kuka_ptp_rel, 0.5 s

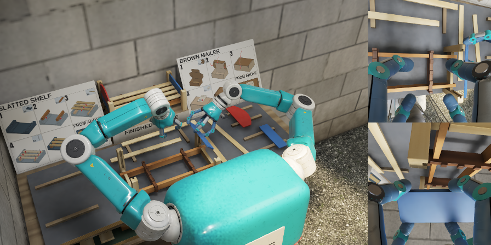R joints 72 59 -47 109 113 -62 -78, 445 -83 183, 1 75 -66, -76 44 49, 63, tips 0 -38 123, 38 0 123, 0 38 123, -38 0 123. L joints 110 54 -58 115 -79 85 48, 402 62 292, 36 -30 -88, 66 -59 47, 56, tips 0 35 123, 35 0 123, 0 -35 123, -35 0 123. Torso joints 349. Base. Camera -638 501 1293, 68 -33 -66, -45 -89 -2

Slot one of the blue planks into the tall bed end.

R: PTP_REL {A1 0.42, A2 -13.74, A3 0.26, A4 -5.11, A5 -1.71, A6 15.20, A7 -1.01}
R: GRIP(47.8)
L: PTP_REL {A1 0.18, A2 -0.03, A3 0.07, A4 -0.15, A5 0.13, A6 0.14, A7 -0.04}
L: GRIP(56.6)
SET_torso({t1 -1.2})
